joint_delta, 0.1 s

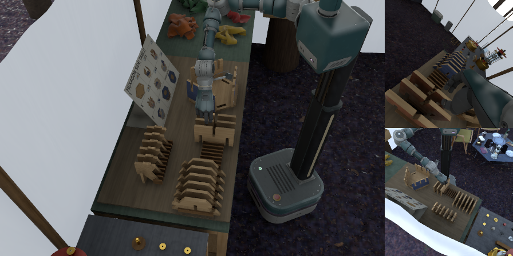R joints 83 43 -111 100 89 -30 -14, 509 -39 993, 0 0 -100, 38 93 0, 21, tips 15 29 125, 24 65 125, 6 65 125, -10 40 66, -22 39 60. Torso joints 862. Base. Camera 879 916 2191, -18 -60 -78, -94 34 -4

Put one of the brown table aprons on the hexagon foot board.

R473481502504343519695501t500500500i500499500m500499500r500500500l501500500 B500500500
